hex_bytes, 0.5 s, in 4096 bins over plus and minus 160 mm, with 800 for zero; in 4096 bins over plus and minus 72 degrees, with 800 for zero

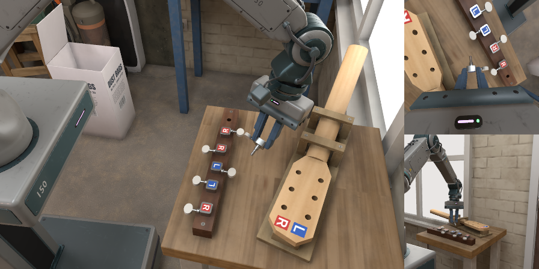R 112 512 460, -22 97 -10, -75 -11 65, 21. Camera 588, -2 73 68, 100 3 0

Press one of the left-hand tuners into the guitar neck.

9236D460F8F287C37CFFF
